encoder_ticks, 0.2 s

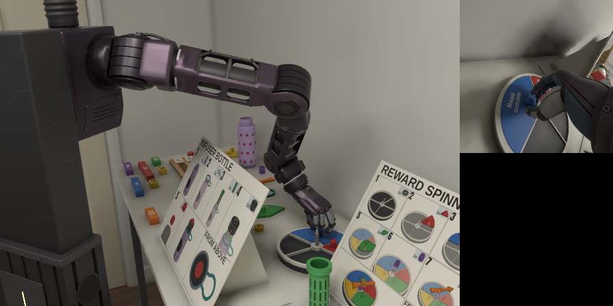R joints 67 66 -119 94 45 -73 159, 351 -458 51, 7 -4 -100, -23 -97 2, 24, tips 13 21 104, 20 57 105, 5 57 105, -9 34 58, -17 33 52. Torso joints 748. Base. Camera -650 -772 596, 83 46 -31, 47 -88 -5
2809,2800,693,3116,2556,1216,3854,24,13,21,104,20,57,105,5,57,105,-9,34,58,-17,33,52,748,0,0,2048

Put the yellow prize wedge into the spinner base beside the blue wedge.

2833,2812,701,3168,2549,1174,3836,24,13,21,104,20,58,105,6,58,105,-9,34,56,-18,33,51,748,0,0,2048
